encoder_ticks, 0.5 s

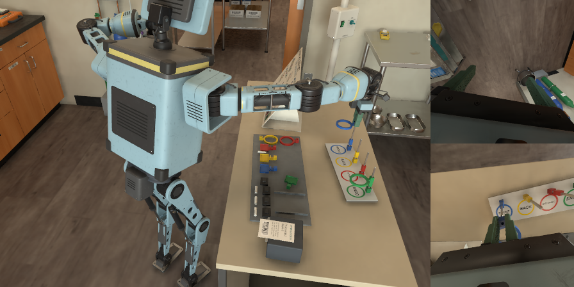R joints 104 54 -96 38 94 -89 -144, 522 -623 161, -1 0 -100, -79 -61 1, 13. L joints 138 79 -113 130 91 -101 52, 336 401 246, 8 22 -97, -6 97 21, 110. Torso joints 499. Base. Camera -812 -931 992, 62 50 -60, 62 -78 -1
3233,2666,956,2476,3115,1038,405,13,3616,2943,760,3527,3082,894,2636,110,499,0,0,2048

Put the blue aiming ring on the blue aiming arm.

3196,2660,966,2463,3120,1071,398,0,3616,2943,760,3527,3082,894,2636,110,499,0,0,2048
